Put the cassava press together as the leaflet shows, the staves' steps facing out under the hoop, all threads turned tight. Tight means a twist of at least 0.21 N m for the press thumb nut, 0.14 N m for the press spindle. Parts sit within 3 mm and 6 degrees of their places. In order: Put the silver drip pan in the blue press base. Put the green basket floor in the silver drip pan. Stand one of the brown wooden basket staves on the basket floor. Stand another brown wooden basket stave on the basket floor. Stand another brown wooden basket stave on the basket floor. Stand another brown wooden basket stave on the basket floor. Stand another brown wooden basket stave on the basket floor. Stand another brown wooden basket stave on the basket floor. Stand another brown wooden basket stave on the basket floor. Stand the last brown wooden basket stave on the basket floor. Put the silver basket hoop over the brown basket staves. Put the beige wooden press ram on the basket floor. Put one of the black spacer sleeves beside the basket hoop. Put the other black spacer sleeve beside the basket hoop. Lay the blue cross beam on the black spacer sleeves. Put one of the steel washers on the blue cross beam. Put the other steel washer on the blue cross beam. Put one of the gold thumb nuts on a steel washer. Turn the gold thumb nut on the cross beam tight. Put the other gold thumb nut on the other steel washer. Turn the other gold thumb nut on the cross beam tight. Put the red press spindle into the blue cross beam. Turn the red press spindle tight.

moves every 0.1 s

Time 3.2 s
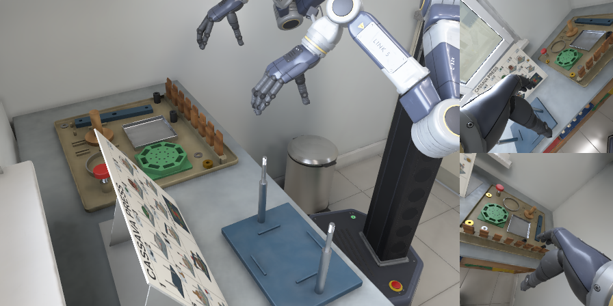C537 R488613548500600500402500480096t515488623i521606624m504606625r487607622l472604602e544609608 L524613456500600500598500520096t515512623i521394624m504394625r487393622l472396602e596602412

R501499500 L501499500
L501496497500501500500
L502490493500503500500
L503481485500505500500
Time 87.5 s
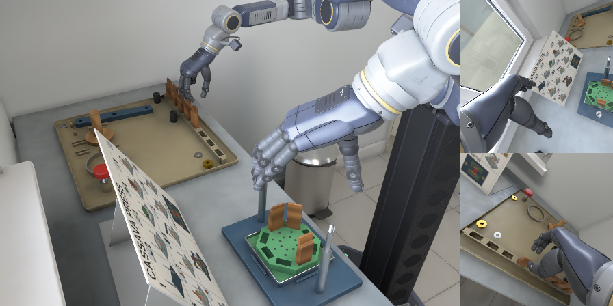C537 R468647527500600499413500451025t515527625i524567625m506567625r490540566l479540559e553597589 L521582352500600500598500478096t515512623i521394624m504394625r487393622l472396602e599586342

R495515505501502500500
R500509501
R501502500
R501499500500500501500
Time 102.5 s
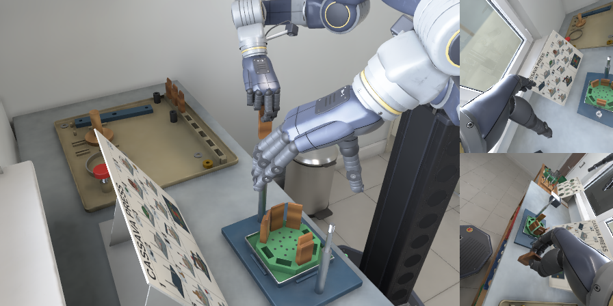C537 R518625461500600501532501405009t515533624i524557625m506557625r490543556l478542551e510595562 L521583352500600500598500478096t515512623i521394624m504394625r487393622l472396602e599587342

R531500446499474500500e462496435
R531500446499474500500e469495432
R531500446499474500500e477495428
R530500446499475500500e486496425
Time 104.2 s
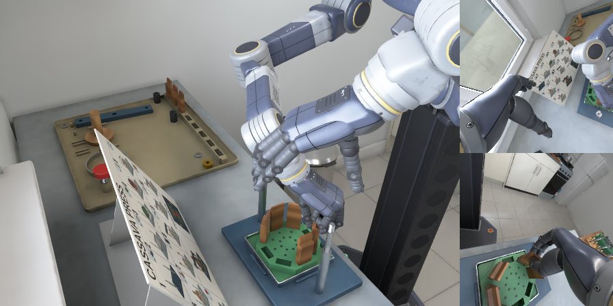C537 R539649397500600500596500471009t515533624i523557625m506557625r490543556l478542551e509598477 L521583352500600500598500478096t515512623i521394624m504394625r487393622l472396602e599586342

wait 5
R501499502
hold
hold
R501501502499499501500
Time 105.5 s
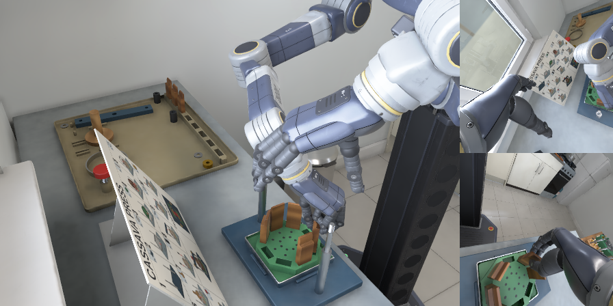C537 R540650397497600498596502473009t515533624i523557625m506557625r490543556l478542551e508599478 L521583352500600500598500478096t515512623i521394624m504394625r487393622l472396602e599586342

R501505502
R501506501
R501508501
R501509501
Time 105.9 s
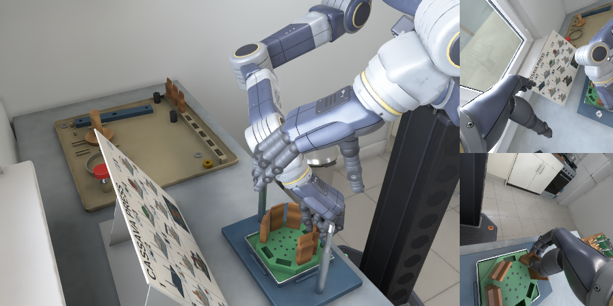C537 R540652397498600498596502473009t515533624i523557625m506557625r490543556l478542551e509601478 L521583352500600500598500478096t515512623i521394624m504394625r487393622l472396602e599586342

R501508502
R500504502i499494498m500491495
hold
hold
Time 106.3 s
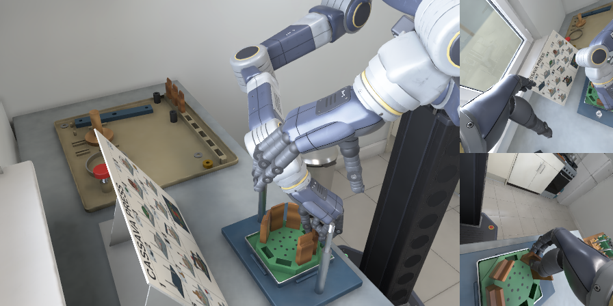C537 R540655397498600498596502474009t515532624i524557625m506556625r490543556l478542551e509602478 L521583352500600500598500478096t515512623i521394624m504394625r487393622l472396602e599586342

R501499501
hold
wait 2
R501500501t500508498i500497499m499495498
Rt501500500i500499500m500499500
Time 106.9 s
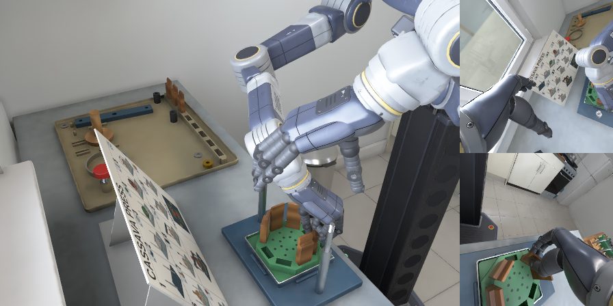C537 R540655397497600498596502474010t515532624i524557625m506557625r490543556l478542551e509602478 L521583352500600500598500478096t515512623i521394624m504394625r487393622l472396602e599586342

Rt500499500i500502500m500501500
Rt500498500i500503500m500503500
Rt500497500i500504500m500504500
R500499502t500496500i500506500m500507500r500499502l500499501
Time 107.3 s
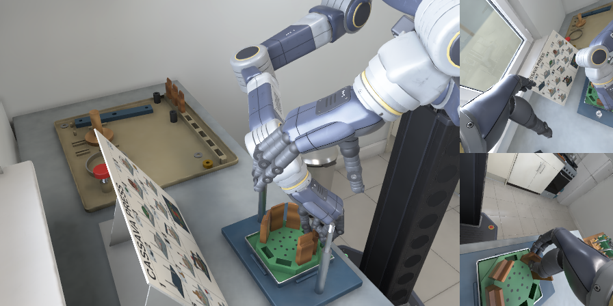C537 R540655397497600498596502474017t515529624i524561625m506560625r490543556l478542551e509602478 L521583352500600500598500478096t515512623i521394624m504394625r487393622l472396602e599586342

R500491502t500498500r500496504l501497503
R500482503500501500500i500504500m500505500r500499505l501498506
R498476511500504500500i500503500m500503500r500499503l501498505e489489511
R495474523500508500500r500501505l500500502e482490526
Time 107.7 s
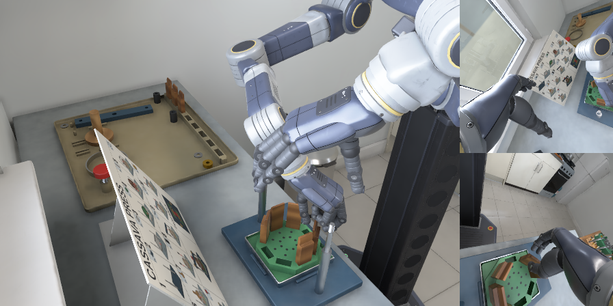C537 R539648400497600498595502469024t515527624i524566625m507566625r490541561l479539556e507599480 L521583352500600500598500478096t515512623i521394624m504394625r487393622l472396602e599587342

R489478539500515500500t500499500l500500502e477497547
R484484553500520500500l500500502e477502564
R482487560500522499500r500500502e483503572
R483487560500523499500l500500502e491502574
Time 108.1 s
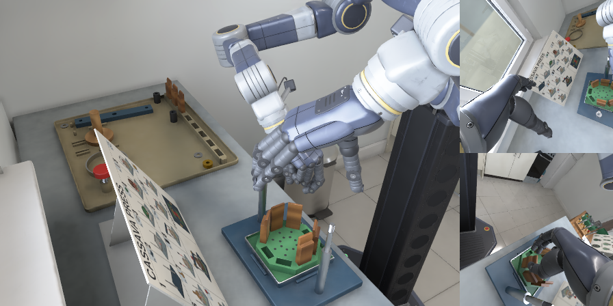C537 R531640423497600498581501442025t515527624i524567625m507567625r490541565l478539558e497599507 L521582352500600500598500478096t515512623i521394624m504394625r487393622l472396602e599586342

R484488560501523499500r500499501e499500575
R483488560501523499500r500499501e508500574
R481489559501523499500e516499573
R480491559501524499500l501500500
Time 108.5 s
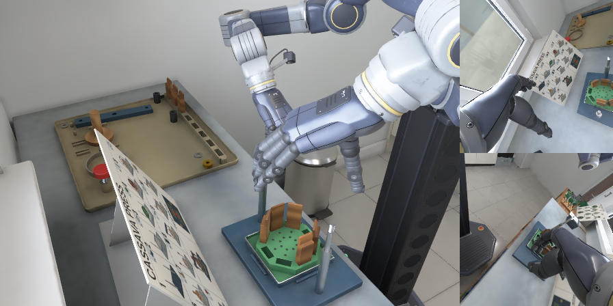C537 R523636449498600499556501417025t515527624i524567625m507567625r490540566l478539560e500599541 L521583352500600500598500478096t515512623i521394624m504394625r487393622l472396602e599587342

R477492560501524500500
R475494559501523500500e541501562
R473496558500524499500e548501556
R471498558500524499500e552502548
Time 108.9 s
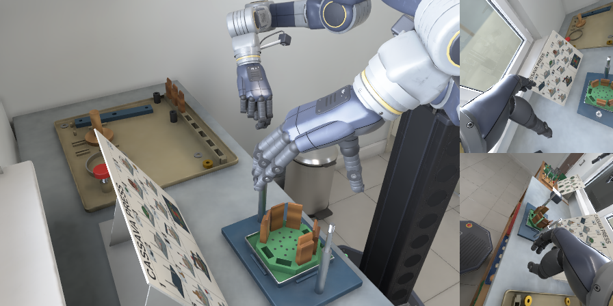C537 R511633474499600500521500402025t515527624i524567625m507567625r490540566l479539559e518600569 L521583352500600500598500478096t515512623i521394624m504394625r487393622l472396602e599587342

R470499557501524500500e552502539
R469500556501524500500e549503529
R468502555501524500500e545503522
R467504554501524500500e539502516
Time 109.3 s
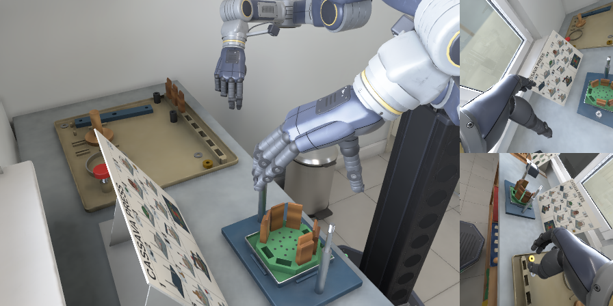C537 R497634499499600501484500401025t515527624i524567625m507567625r490540566l479539559e541602584 L521583352500600500598500478096t515512623i521394624m504394625r487393622l472396602e599587342

R465506553500524500500e533501511
R464507552500524500500e524501506
R463509550500523500500e516502503
R462511548500523500500e509502501
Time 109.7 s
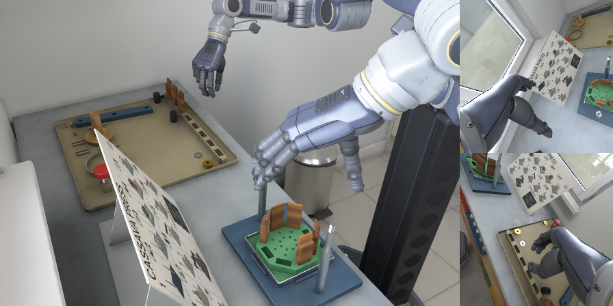C537 R483637518500600500454500411025t515527624i524567625m507567625r490540566l479539559e553603587 L521582352500600500598500478096t515512623i521394624m504394625r487393622l472396602e599587342

R461512548501523500500e503502500
R461511548501523500500e499501500
R461511547500523501500e495500499
R462511545500522501500e492500498
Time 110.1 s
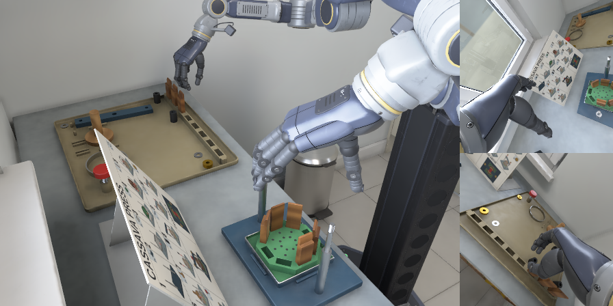C537 R463643542500600500423500436025t515527624i524567625m507567625r490540566l479539559e553604587 L521582352500600500598500478096t515512623i521394624m504394625r487393622l472396602e599587342

R469511538500519501500e491499498
R476512529500515501500
R486514516501509501500
R495515505
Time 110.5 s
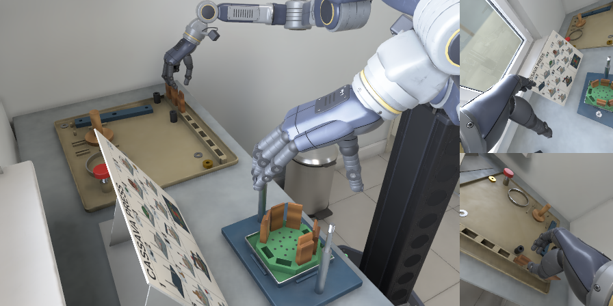C537 R454649553500600500412500452025t515527624i524567625m507567625r490540566l479539559e550605586 L521582353500600500598500478096t515512623i521394624m504394625r487393622l472396602e599587342

R500509500
hold
R501500499500500500500
hold
hold
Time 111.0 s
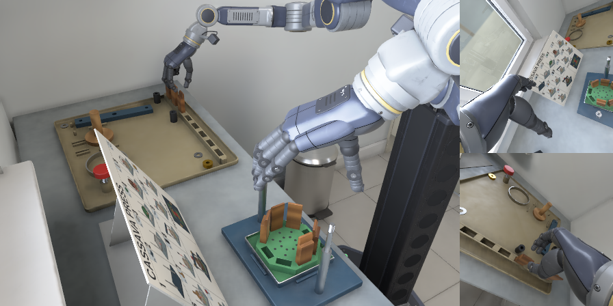C537 R453651553500600500412500452025t515527624i524567625m507567625r490540566l479539559e550606585 L521582352500600500598500478096t515512623i521394624m504394625r487393622l472396602e599587342

R501499500
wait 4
R501499499
hold
hold
hold
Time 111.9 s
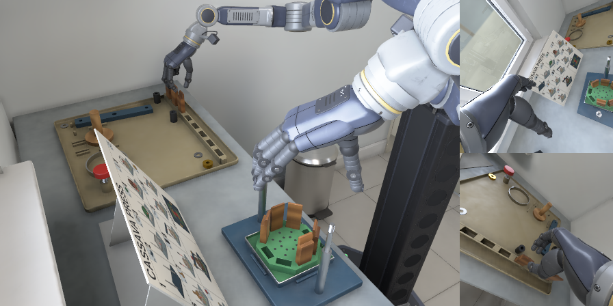C537 R453651553500600500413500452025t515527624i524567625m507567625r490540566l479539559e550606585 L521582352500600500598500478096t515512623i521394624m504394625r487393622l472396602e599587342

R501505499
R501512499
R500518499500501500500
R500520500t500504500i500497500m500496500
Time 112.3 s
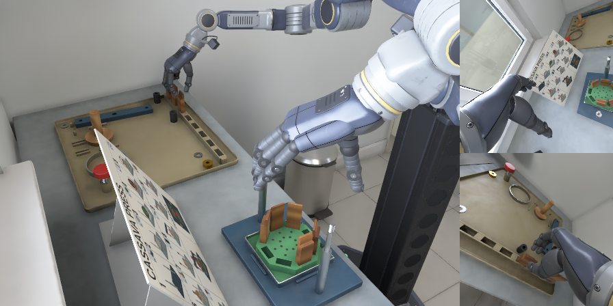C537 R453656552500600500412500452025t515527624i524567625m507567625r490540566l479539559e550609584 L521582352500600500598500478096t515512623i521394624m504394625r487393622l472396602e599587342

R501518500t500505500i500496500m500495500
R501514500500500501500t500505500i500496500m500495500e501505498
R501507501t500504500i500496500m500495500
Rt500504500i500496500m500495500
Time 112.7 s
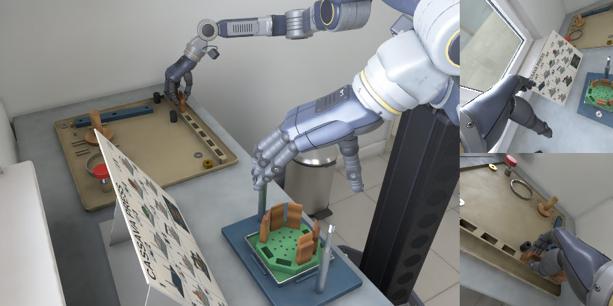C537 R453662552500600500412500452015t515532624i524562625m507561625r490540566l479539559e551611583 L521583352500600500598500478096t515512623i521394624m504394625r487393622l472396602e599587342

R501500500t500504500i500496500m500495500
Rt500500499i500495500m500499500
Rt500502499i499500500m500498499
Rt501509498i499498499m499496498r500500499l500500499
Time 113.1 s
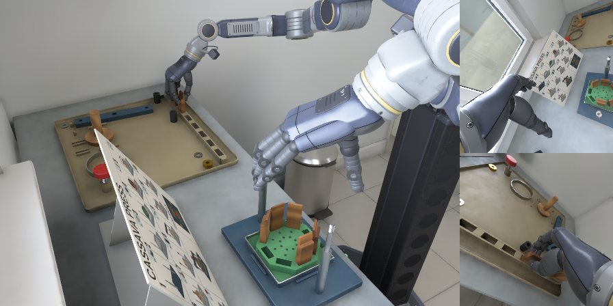C537 R453662552499600500412500452012t515532624i524559626m507559626r490540566l479539559e551611583 L521583352500600500598500478096t515512623i521394624m504394625r487393622l472396602e599587342

Rt501516496i499496498m499493497r500500497l500500497
Rt502517494i499493497m499492496
R501498500t501516495m500491496r500500497l501500497
R501491500r500500497l501501498
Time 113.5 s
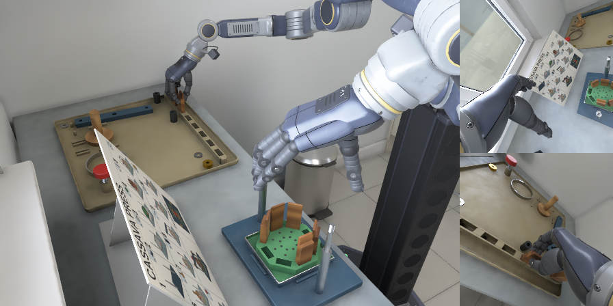C537 R453662552500600500412500452009t515535624i524559625m506558626r490540563l479539556e551611583 L521582352500600500598500478096t515512623i521394624m504394625r487393622l472396602e599587342

R501482499i499493498r500500497l501501498
R501475490r500500497l500500498
R500472477
R499475462r500501497l500500498e484486501
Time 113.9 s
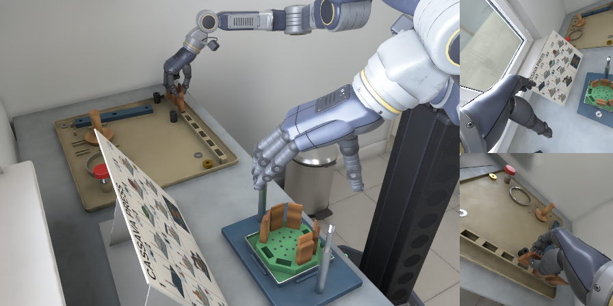C537 R453652547499600500412500452009t515535624i524559625m507558626r490540559l479540554e549607584 L521582353500600500598500478096t515512623i521394624m504394625r487393622l472396602e599587342

R499479449e478487498
R499480443e472488494
R499480442r499501499l500501499e469488491
R499479442e465488487
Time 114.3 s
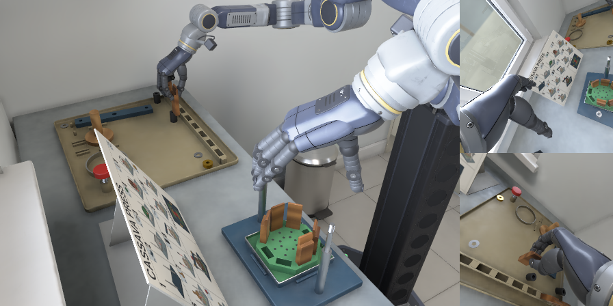C537 R452644523500600500412500452009t515535624i524559625m507558626r490541557l479540552e538602582 L521582352500600500598500478096t515512623i521394624m504394625r487393622l472396602e599586342

R500479442499500500500e463489483
R501481442r500501499l500501499e462489479
R503483442e462487476
R507485441e463488472
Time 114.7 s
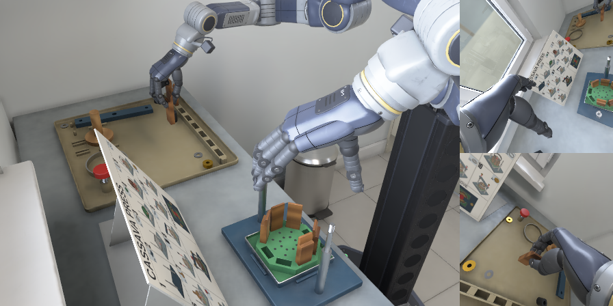C537 R453635497500600500412500452009t515535624i524559625m507558626r490542556l478542551e521596573 L521583352500600500598500478096t515512623i521394624m504394625r487393622l472396602e599587342

R510488441e464490467
R513491442e467492465
R517494442e470494463
R520497443e472495458
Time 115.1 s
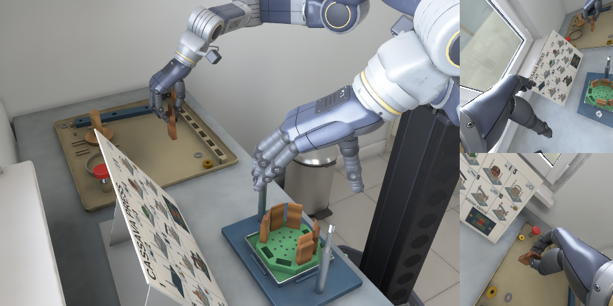C537 R458631471500600500412500452009t515535624i524559625m507558626r490542556l478542551e507592558 L521583352500600500598500478096t515512623i521394624m504394625r487393622l472396602e599587342

R522499444e475496456
R523499444e478497453
R523499444e481496448
R523500444e485497445
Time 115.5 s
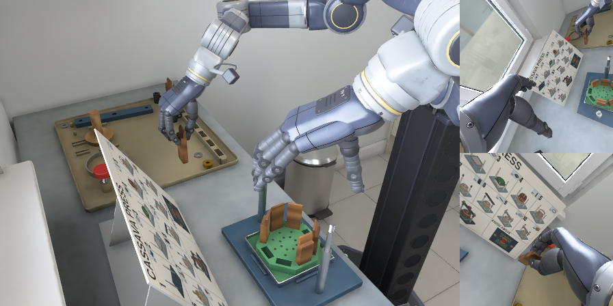C537 R468631446500600500412500452009t515535624i524559625m507558626r490542556l478542551e497590537 L521583352500600500598500478096t515512623i521394624m504394625r487393622l472396602e599587342

R523500444e489495444
R522499444e494495442
R523499444e499495443
R526501446
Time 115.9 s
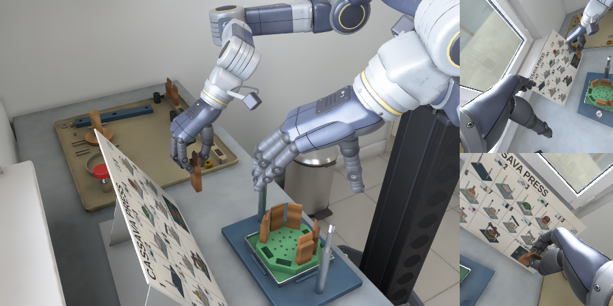C537 R476631423500600500412500453009t515535624i524559625m507558626r490542556l478542551e494588512 L521583352500600500598500478096t515512623i521394624m504394625r487393622l472396602e599587342

R529503449
R537508457e512501451
R545513465e514504458
R550517475e515508464
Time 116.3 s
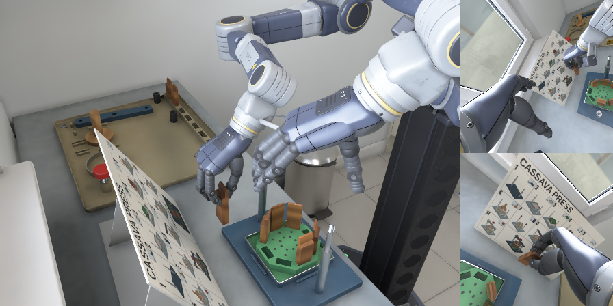C537 R494635400500600500412500452009t515535624i524559625m507558626r490542556l478542551e499589490 L521583352500600500598500478096t515512623i521394624m504394625r487393622l472396602e599586342

R552520485e514510472
R545520491e513510477
R534519494
R520519497
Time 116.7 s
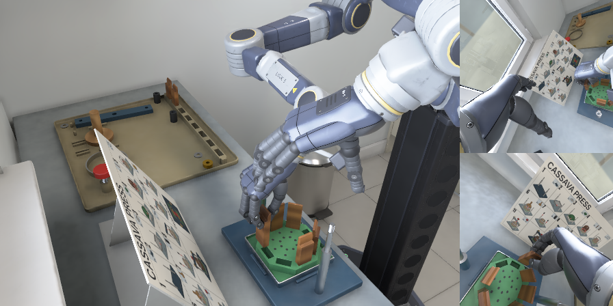C537 R513644394499600500412499452009t515535624i524559625m507558626r490542556l478542551e505593480 L521583352500600500598500478096t515512623i521394624m504394625r487393622l472396602e599587342

R508516499
R502509501
R500502502
hold
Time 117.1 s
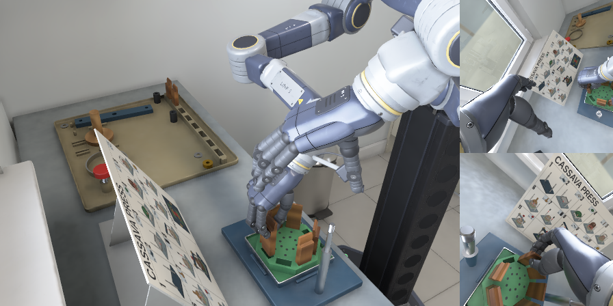C537 R515649394500600500412499452009t515535624i524559625m507558626r490542556l478542551e506596479 L521583352500600500598500478096t515512623i521394624m504394625r487393622l472396602e599587342

hold
hold
hold
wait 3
R500501502501499500500
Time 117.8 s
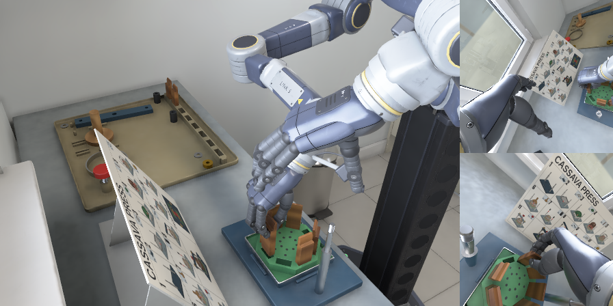C537 R515649394500600500412500452009t515535624i524559625m507558626r490542556l478542551e506596479 L521583352500600500598500478096t515512623i521394624m504394625r487393622l472396602e599587342

R500503503501498500500
R500505502
R500506502
R501507502
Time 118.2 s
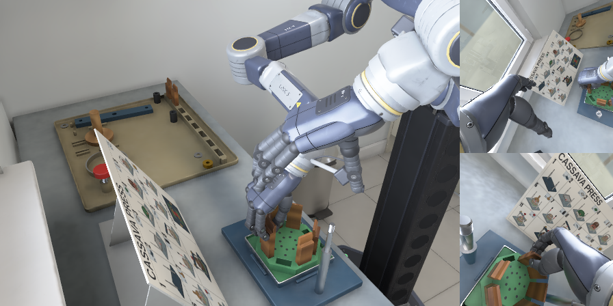C537 R515652395500600501413500451009t515535624i524559625m507558626r490542556l478542551e506597480 L521583352500600500598500478096t515512623i521394624m504394625r487393622l472396602e599587342

R501507501
R501508501
R501508501e501501499
R501505501
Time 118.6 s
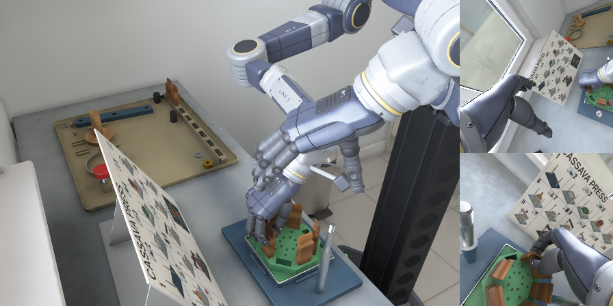C537 R515655394500600501413500451009t515535624i524559625m507558626r490542556l478542551e507598480 L521583352500600500598500478096t515512623i521394624m504394625r487393622l472396602e599587342

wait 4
R500500502t501508498i499496499m499495498
Rt499500500i500499500m500499500
Rt500499500i500502500m500502500
Rt500498500i500503500m500503500
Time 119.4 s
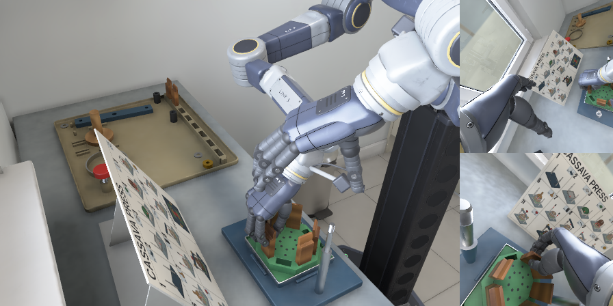C537 R515655395500600500413500451013t515533625i524560625m507560626r490542556l478542551e506598480 L521583352500600500598500478096t515512623i521394624m504394625r487393622l472396602e599587342

Rt500497500i500504500m500504500
R501499501t500495500i500505500m500506500r500499502l500499501
R501491501t500496500i500503500m500504500r500497503l500500503
R500482501t500498500r500499506l500499503
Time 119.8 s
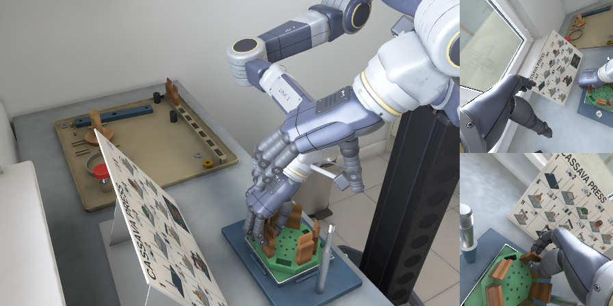C537 R515653394500600500413500451022t515528625i524565625m507565626r490540559l478541553e506598480 L521583352500600500598500478096t515512623i521394624m504394625r487393622l472396602e599587342

R493475506r500499504l501498506
R484471513t500499500i500502500m500501500r500500503
R471475523r500500502l500500503e484486526
R461482533r500500502l500500502e482490537
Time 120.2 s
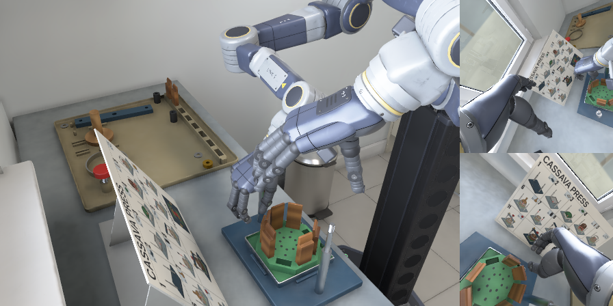C537 R505642401499600500413500451024t515527625i524567625m507566626r490540563l478540558e502593487 L521583352500600500598500478096t515512623i521394624m504394625r487393622l472396602e599586342

R460488542r500500502e483496546
R464491549r500500502e486499552
R471495554r500500502e490499557
R477498557e495500560
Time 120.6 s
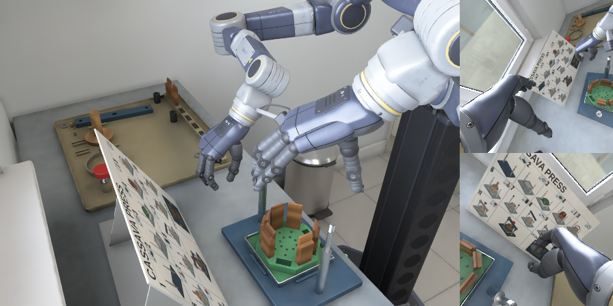C537 R490639423500600500413500451024t515527625i524567625m507566626r490540566l478539559e495592510 L521583352500600500598500478096t515512623i521394624m504394625r487393622l472396602e599587342

R479499557e501503559
R479500558e507504560
R478500558e512501560
R478500558e517500558
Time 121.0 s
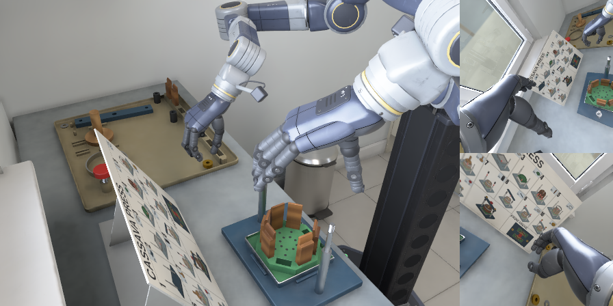C537 R481639445500600500413500451025t515527625i524567625m507566626r490540566l478539559e498593537 L521583352500600500598500478096t515512623i521394624m504394625r487393622l472396602e599587342

R478499558e522500556
R478499558e527500554
R479500558e530498548
R479500558e532497543
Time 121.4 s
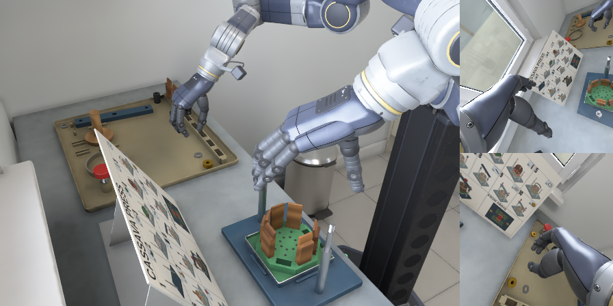C537 R470639474500600500413500451025t515527625i524567625m507566626r490540566l478539559e509593561 L521582352500600500598500478096t515512623i521394624m504394625r487393622l472396602e599587342

R479500558e534498539
R479500559e535500534
R481501559e534500528
R483502559e533501524
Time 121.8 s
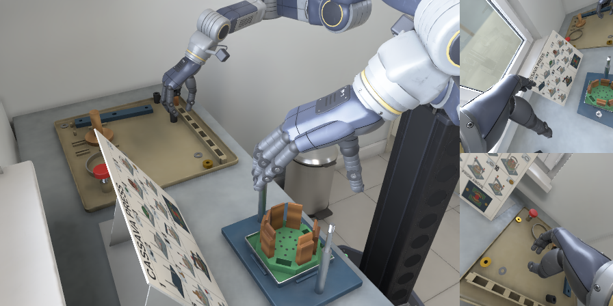C537 R460640499500600500413500451025t515527625i524567625m507566626r490540566l478539559e525592577 L521582352500600500598500478096t515512623i521394624m504394625r487393622l472396602e599587342

R485503559e532503520
R486503560e529503516
R488504560e527503513
R489505560e523506509
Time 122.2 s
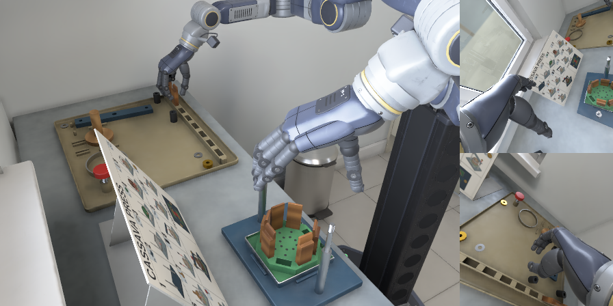C537 R454642526500600500413500451025t515527625i524567625m507566626r490540566l478539559e538593585 L521582352500600500598500478096t515512623i521394624m504394625r487393622l472396602e599587342

R490505560e518506506
R490506560e514506504
R490505560e509505502
R490505557e504505500
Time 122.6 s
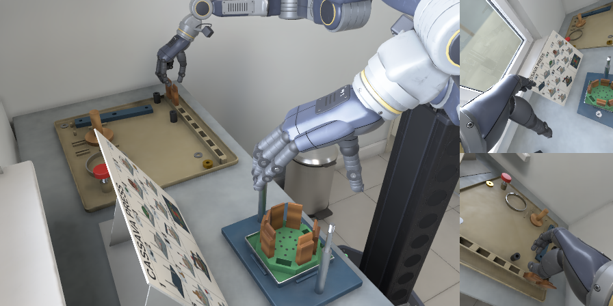C537 R449644552500600500413500451025t515527625i524567625m507566626r490540566l478539559e545596587 L521582352500600500598500478096t515512623i521394624m504394625r487393622l472396602e599587342

R492506546e500507498
R495508534e498505498
R498512519
R500514507
